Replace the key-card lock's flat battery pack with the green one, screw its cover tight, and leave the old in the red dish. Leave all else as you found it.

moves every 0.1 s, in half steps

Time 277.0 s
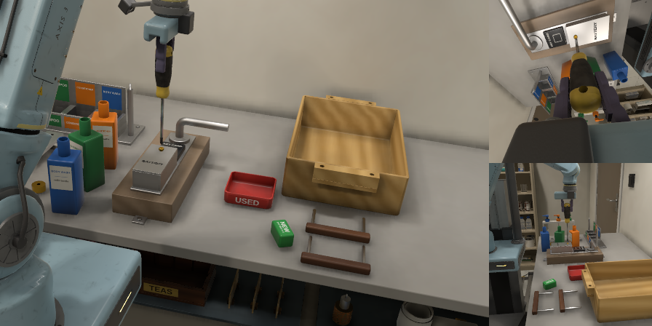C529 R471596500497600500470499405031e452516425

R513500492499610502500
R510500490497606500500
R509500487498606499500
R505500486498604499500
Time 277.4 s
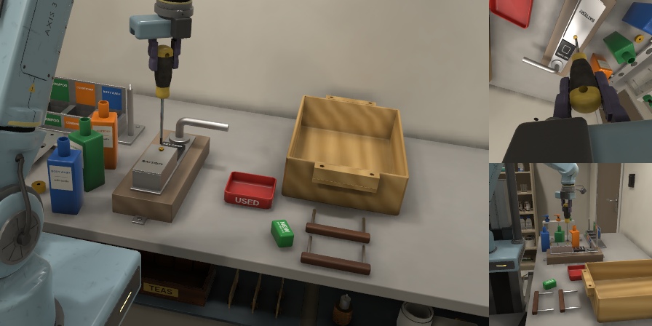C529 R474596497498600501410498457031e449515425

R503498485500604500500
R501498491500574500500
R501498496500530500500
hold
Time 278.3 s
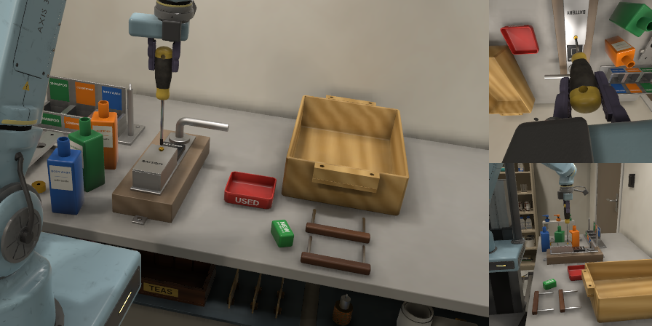C529 R474597496499600502400499498031e446514424

R498520506500470500500
R497508510501426498500
R496504512502400501500
R495504514502394501500
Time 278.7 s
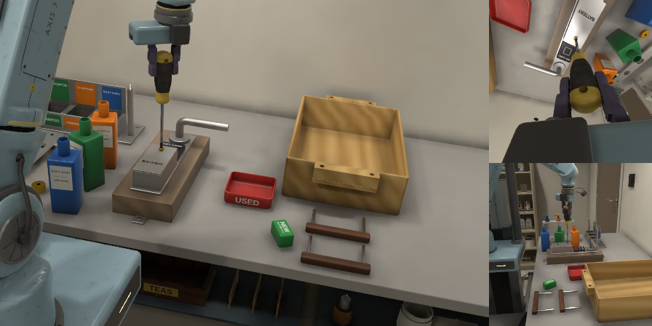C529 R473599498498600501416499446031e449515426

R492504511502394501500
R490504510502390501500
R487504508502388501500
R487504505500388500500
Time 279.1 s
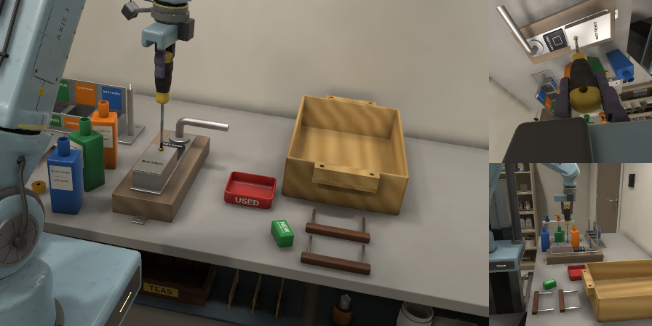C529 R471599500497600499483499401031e453517426

R486504502500390500500
R486504500502390501500
R486504495502388501500
R486504492502388501500
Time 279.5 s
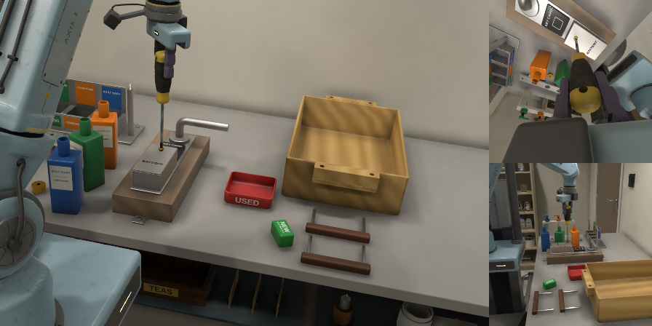C529 R468599499497600497561500421031e456517425

R490504490500388500500
R491504489500386500500
R495504487502388501500
R497504483502388501500
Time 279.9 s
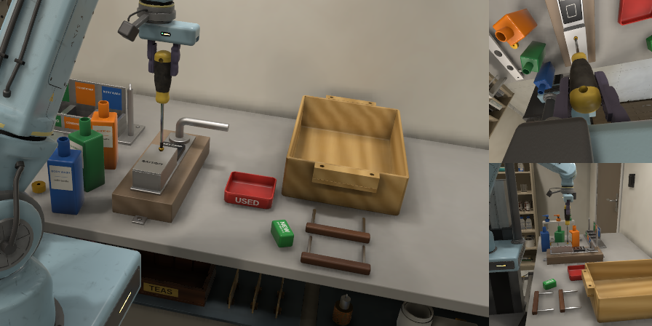C529 R466598497499600497600501493031e459517423

R499504484500388500500
R502504487500392500500
R508504486499394502500
R509504487499394502500
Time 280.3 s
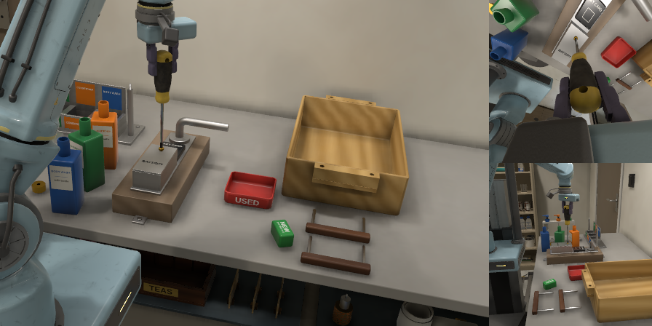C529 R467598494501600498574501568031e463517419

R511504488500392500500
R513504492500392500500
R516504494499394502500
R515502496499404502500
